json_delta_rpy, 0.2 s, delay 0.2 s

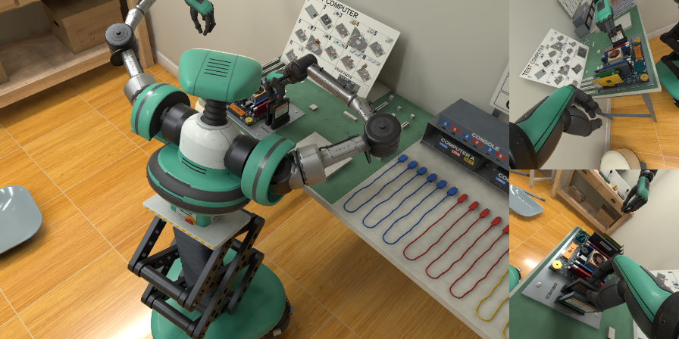R 430 7 953, 2 4 -100, 27 96 4, 11, tips 14 32 124, 20 59 125, 5 58 125, -10 43 56, -22 42 51. L 543 403 1023, 0 1 -100, -26 97 1, 6, tips 15 -37 125, 23 -57 126, 6 -57 125, -10 -40 66, -21 -39 60. Base. Camera -629 -651 1964, 55 39 -74, 57 -82 -1

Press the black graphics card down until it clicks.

{"right": {"position": {"x": 7.3, "y": 16.3, "z": 18.0}, "rotation": {"roll": 1.0, "pitch": -0.3, "yaw": 0.5}, "grip": 0.33, "thumb": {"thumb_x": 1.4, "thumb_y": -7.8, "thumb_z": 1.3}, "index": {"index_x": 1.5, "index_y": 10.7, "index_z": 0.0}, "middle": {"middle_x": 1.0, "middle_y": 9.8, "middle_z": 0.0}, "ring": {"ring_x": 0.0, "ring_y": -1.3, "ring_z": 5.2}, "little": {"little_x": 0.2, "little_y": -1.4, "little_z": 4.2}}}
